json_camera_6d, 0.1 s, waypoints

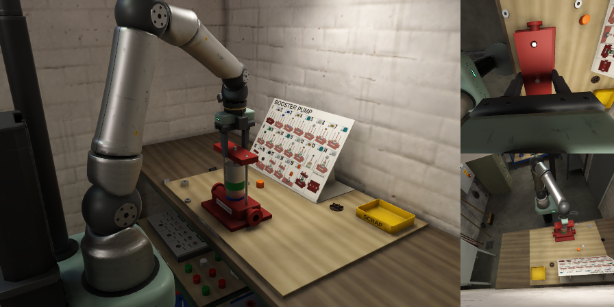R 14 -9 1085, 1 93 36, 85 -20 49, 58. Base. Camera 597, -1 -94 -35
{"arm": {"position": [0.014, -0.009, 1.085], "rotation": [-0.530, -0.306, 0.791, 0.848, -0.197, 0.492], "gripper": 0.058}, "base": [0.000, 0.000, 0.000]}

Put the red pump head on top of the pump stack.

{"arm": {"position": [0.014, 0.007, 1.091], "rotation": [-0.524, -0.304, 0.796, 0.852, -0.202, 0.484], "gripper": 0.048}, "base": [0.000, 0.000, 0.000]}
